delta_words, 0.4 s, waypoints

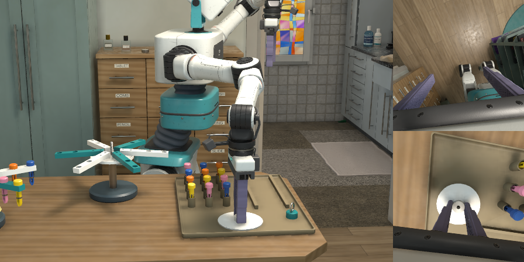R 110 597 1425, 0 100 0, -10 0 100, 31. L 289 328 2318, 0 100 0, -20 0 -98, 128. Base. Camera 620, 0 25 97, 100 0 0

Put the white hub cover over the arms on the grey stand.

R left 1 up 15 away 1 tipaway 0 close 31 L right 0 B500500500
